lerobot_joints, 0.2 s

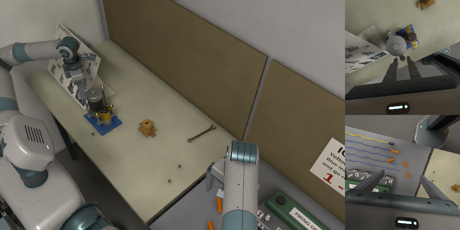R joints -7 122 26 114 -54 91 -146, 423 -428 317, 0 0 -100, 0 100 0, 128. L joints 112 72 -89 125 108 -103 -147, 435 389 202, 0 0 -100, -38 -93 0, 32. Torso joints 659. Base. Camera 11 -585 1202, 47 45 -76, 69 -72 1
{"right_j1.pos": -6.6, "right_j2.pos": 122.2, "right_j3.pos": 25.8, "right_j4.pos": 114.2, "right_j5.pos": -53.8, "right_j6.pos": 91.2, "right_j7.pos": -146.1, "right_grip.pos": 100, "left_j1.pos": 111.7, "left_j2.pos": 72.3, "left_j3.pos": -89.5, "left_j4.pos": 125.1, "left_j5.pos": 107.9, "left_j6.pos": -103.1, "left_j7.pos": -147.2, "left_grip.pos": 25, "t1.pos": 659.5, "forward.pos": 0.0, "left.pos": 0.0, "turn_left.pos": 0.0}

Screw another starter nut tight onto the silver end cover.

{"right_j1.pos": -6.7, "right_j2.pos": 122.2, "right_j3.pos": 25.8, "right_j4.pos": 114.3, "right_j5.pos": -53.8, "right_j6.pos": 91.2, "right_j7.pos": -146.0, "right_grip.pos": 100, "left_j1.pos": 113.0, "left_j2.pos": 72.0, "left_j3.pos": -89.8, "left_j4.pos": 124.7, "left_j5.pos": 108.7, "left_j6.pos": -103.7, "left_j7.pos": -147.2, "left_grip.pos": 25, "t1.pos": 660.1, "forward.pos": 0.0, "left.pos": -0.1, "turn_left.pos": 0.0}
